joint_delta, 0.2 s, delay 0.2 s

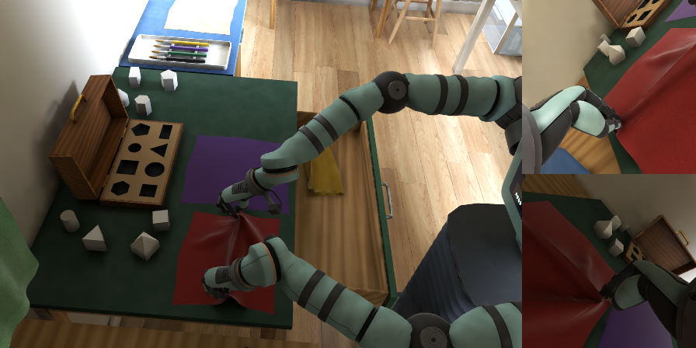R joints 108 24 -117 50 -102 46 -129, 726 -76 848, 1 0 -100, 100 -5 1, 0, tips 7 41 99, 17 33 102, 4 50 104. L joints 83 30 -58 50 69 -67 56, 739 128 849, 1 -1 -100, -100 5 -1, 0, tips 14 -30 104, 18 -39 104, 4 -32 102. Torso joints 186. Base. Camera 676 541 1728, -1 -65 -76, -100 -4 5

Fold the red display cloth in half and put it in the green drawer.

R520515502518505513490500t510527482i497479485m500488495 L510511508516513473507500t505461475i494528480m501508494 B500500500
